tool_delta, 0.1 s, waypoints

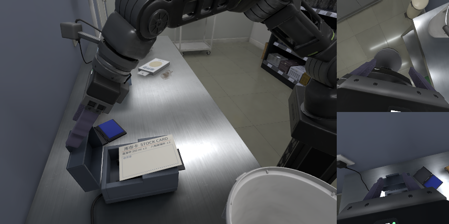R -183 268 297, -56 82 -12, -21 0 98, 64. L 532 195 231, 0 100 0, -91 0 41, 110. Camera 468, 1 60 80, 100 -1 0

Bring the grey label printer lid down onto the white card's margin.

R500500515500498500500 L501500500500500500500
